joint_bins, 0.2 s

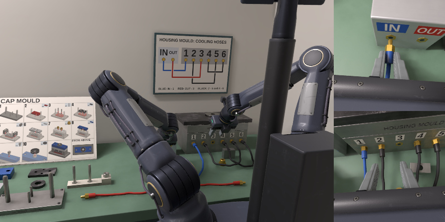R joints -5 19 16 117 99 -33 80, 517 -139 137, 66 -1 -75, -2 -100 0, 39. L joints 18 43 43 113 69 -49 93, 563 116 63, 68 -1 -73, -1 -100 -1, 14. Torso joints 528. Base. Camera -525 389 526, 93 -26 -25, -26 -97 4

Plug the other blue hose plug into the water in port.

128 128 128 128 128 128 128 92 128 130 127 125 128 129 127 1 128 128 128 128
